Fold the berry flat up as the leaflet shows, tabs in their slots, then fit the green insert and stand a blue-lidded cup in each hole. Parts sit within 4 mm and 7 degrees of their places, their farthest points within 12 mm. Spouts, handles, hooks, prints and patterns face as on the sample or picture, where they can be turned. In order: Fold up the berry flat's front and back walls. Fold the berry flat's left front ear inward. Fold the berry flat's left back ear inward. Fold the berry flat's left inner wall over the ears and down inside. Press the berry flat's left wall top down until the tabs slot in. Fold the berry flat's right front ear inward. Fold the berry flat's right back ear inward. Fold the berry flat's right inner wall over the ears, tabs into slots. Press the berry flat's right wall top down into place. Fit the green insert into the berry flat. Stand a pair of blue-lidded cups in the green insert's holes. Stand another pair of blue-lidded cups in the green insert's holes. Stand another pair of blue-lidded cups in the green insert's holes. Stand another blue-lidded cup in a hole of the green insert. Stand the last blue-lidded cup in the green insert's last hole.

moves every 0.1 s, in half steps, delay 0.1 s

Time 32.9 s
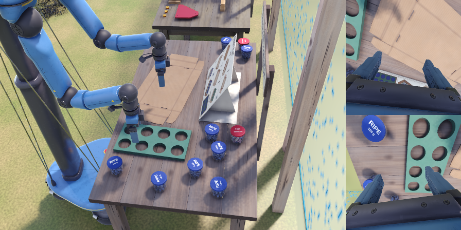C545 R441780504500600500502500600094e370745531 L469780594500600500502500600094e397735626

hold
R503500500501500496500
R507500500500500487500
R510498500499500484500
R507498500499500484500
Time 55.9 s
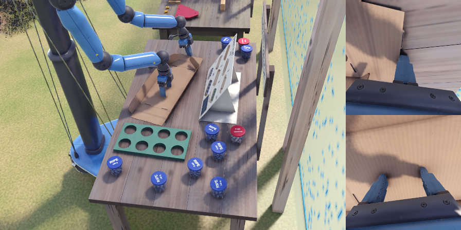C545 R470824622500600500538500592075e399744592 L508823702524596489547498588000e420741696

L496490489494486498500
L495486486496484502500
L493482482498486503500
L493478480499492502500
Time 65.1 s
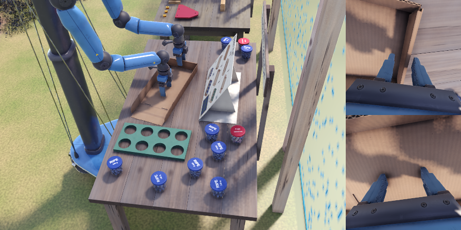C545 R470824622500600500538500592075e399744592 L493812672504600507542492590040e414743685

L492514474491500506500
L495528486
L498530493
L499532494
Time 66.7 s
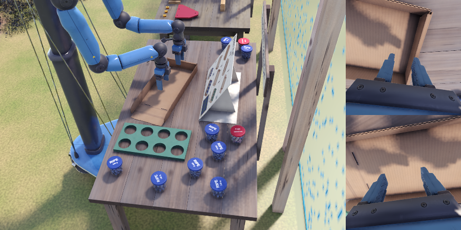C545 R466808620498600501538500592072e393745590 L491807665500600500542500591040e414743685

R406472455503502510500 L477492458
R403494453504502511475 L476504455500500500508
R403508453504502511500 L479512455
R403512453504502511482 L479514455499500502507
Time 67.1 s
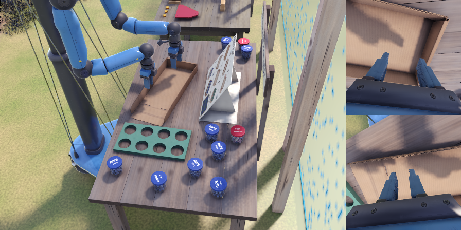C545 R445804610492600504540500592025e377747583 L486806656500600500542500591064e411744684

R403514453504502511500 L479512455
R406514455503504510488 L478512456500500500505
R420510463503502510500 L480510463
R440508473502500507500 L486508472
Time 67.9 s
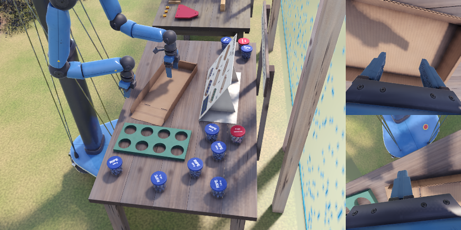C545 R419807596483598508541500591000e350742580 L480809643500600500542500591076e410744681

L500500500
hold
L498498499
L496498499
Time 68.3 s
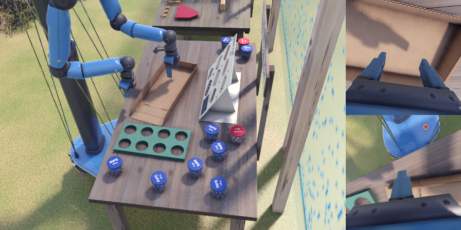C545 R419807596483598508541500591000e350742580 L480809643500600500542500591076e410744681

hold
hold
hold
R500518497500502500500 L500522500
R498538496 L501546498500502500500
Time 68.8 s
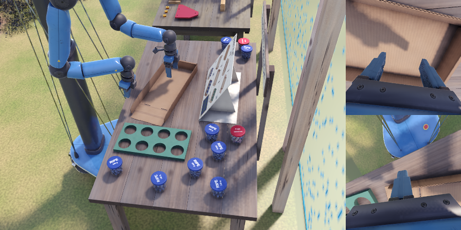C545 R419807596483598508541500591000e350742580 L480809643500600500542500591076e410744681

R499552494 L502560497
R500554493500502500500 L504566495
R503540490 L502556497498500499500
R506522485 L501538498
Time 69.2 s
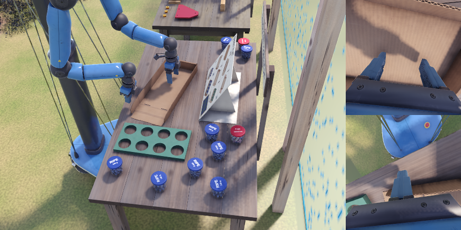C545 R419818595482598508543500590000e352742581 L480821643499600500543500591076e412743679

R525510469500500497500 L498520499
R546504455498500496500 L497518500
R567500460494500491500
R581500475492500487500
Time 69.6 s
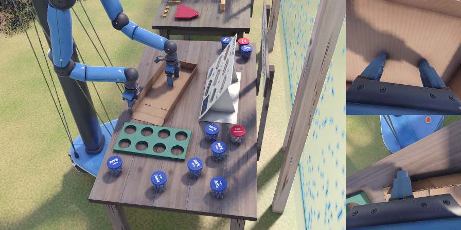C545 R424821589484598508543500590000e356744584 L481825642501600500542500591076e414742678

R583500499492500487500
R579500524492500487500
R564500548492500487500
R548500563496500489500
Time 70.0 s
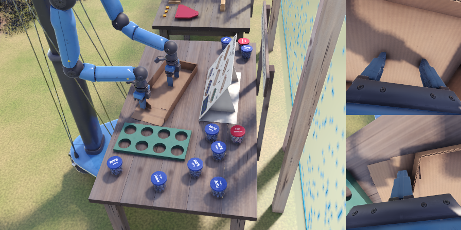C545 R441821588494600502543500590000e367746583 L481825642500600500542500591076e414742679

R525500571498500493500
R505500571
R490500560
R484500545
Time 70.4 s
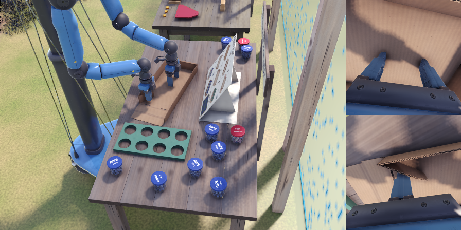C545 R447821604500600499543501590000e372746582 L481825642500600500542500591076e414742678

R489502524
R500500503
R511498478
R518492456
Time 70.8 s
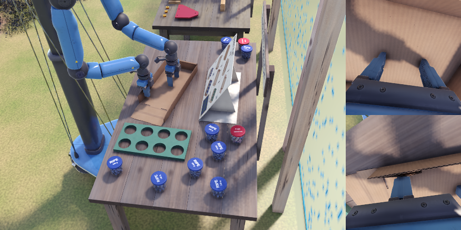C545 R444820610500600500543500590000e372746581 L481825642500600500542500591076e414742678

R515482439
R505472429
R490460433502500504500
R484456441502500507500
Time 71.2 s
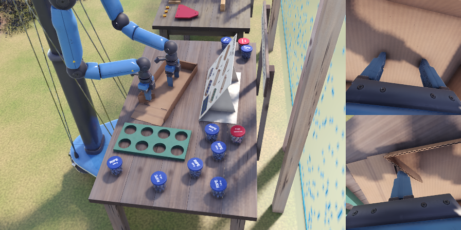C545 R447816597500600500543500590000e369746582 L481825642500600500542500591076e414742678

R510464443499500502500
R547474440495500496500
R576484442494500491500
R588494446494500488500
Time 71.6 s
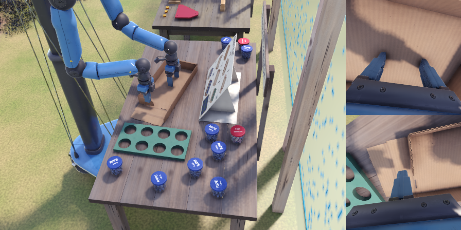C545 R449808584499600501543500590000e370746584 L481825642501600500542500591076e414742678

R594498447492500487500
R594496447492500487500
R594496447492500487500
R589500451492500487500
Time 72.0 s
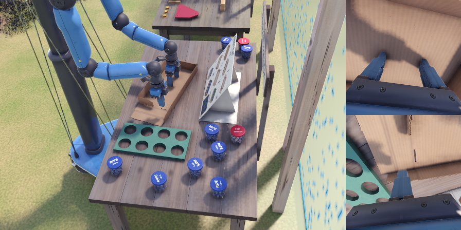C545 R469807573509600496543500590000e384746583 L481825642500600500542500591076e414743678

R566512464493500490500
R539530477495500494500
R516548489
R496556495
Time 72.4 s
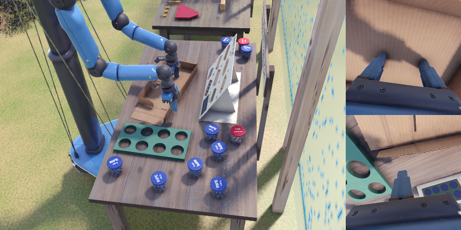C545 R483810565516598492543501590000e395745582 L481825642500600500542500591076e414743678

R467548498
R439534502502500501500
R429520519505500506500
R430508540506500512500
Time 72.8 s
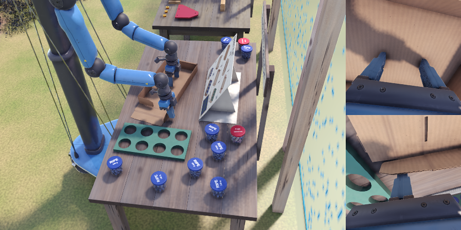C545 R476820564516598492543500590000e390746582 L481825642500600500542500591076e414742678

R446502559506500515500
R467502575508500516500
R498502580508500516500
R522502578508500513500
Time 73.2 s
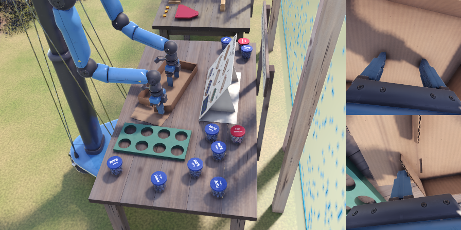C545 R464820576507600497543500590000e382747584 L481825642500600500542500591076e414742678

R547502565504500508500
R562502551
R563500532
R554500515
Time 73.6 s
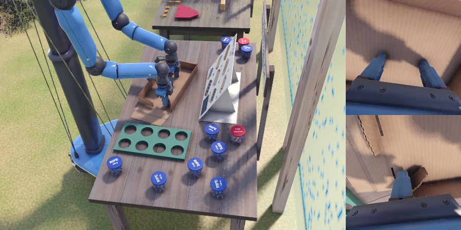C545 R471821591500600499543501590000e394745585 L481825642500600500542500591076e414742678

R532500504
R507500500
R479496492
R452490484
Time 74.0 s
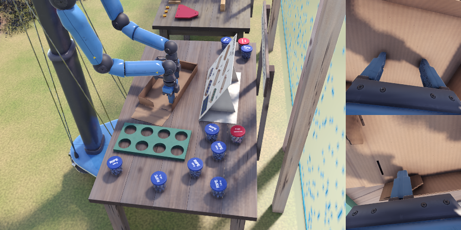C545 R478820594500600499543500590000e401744586 L481825642500600500543500590076e414742678

R441480469
R443468456
R457458443498500496500
R466456435496498495500
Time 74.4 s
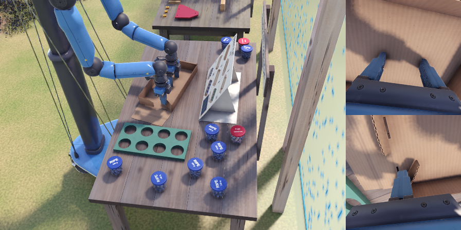C545 R466815587501600500543500590000e387746584 L481825642500600500543500590076e414742678

R449470435496498499500
R428488436496496505500
R419506438497494508500
R422520437498494509500
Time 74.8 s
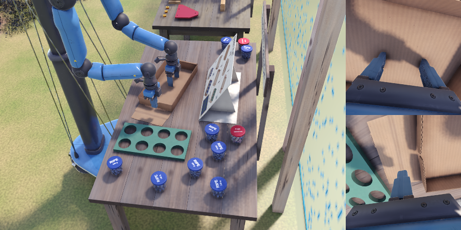C545 R454808573502600498541501591000e374746585 L481825642500600500543500590076e414742678

R444530444498494506500
R472534454499494502500
R489524474499496502500
R499510492
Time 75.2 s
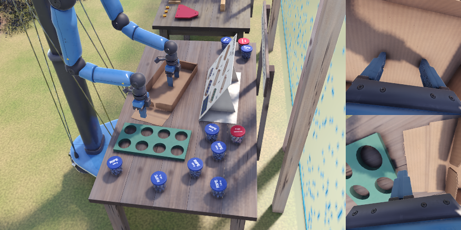C545 R442814560499600497537503593000e368746588 L481825642501600500543500590076e414742678

hold
hold
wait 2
R506502499
hold
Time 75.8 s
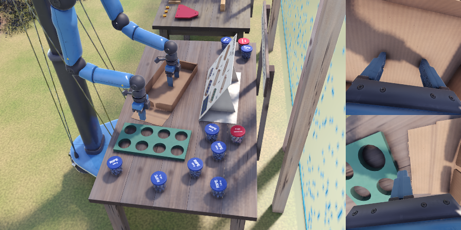C545 R441815559499600496536504593000e368746588 L481825642500600500543500590076e414742678

R506502499
hold
hold
hold
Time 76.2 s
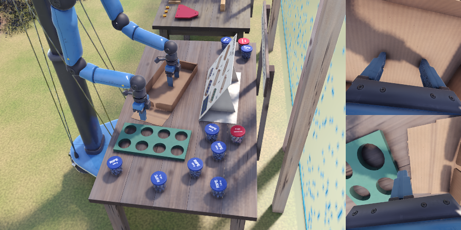C545 R442815559499600496536504593000e368746588 L481825642500600500543500590076e414742678

R503520500
R506536499500498500500 L496520502
R507540500 L496520499
R504536501
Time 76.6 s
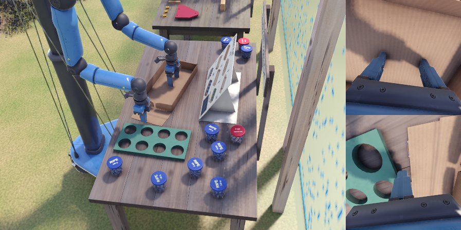C545 R442820559499600496536504593000e369746587 L481825642501600500543500590076e414742678

R504528501 L494522498
R506520502 L494522495
R506510505
R507506508
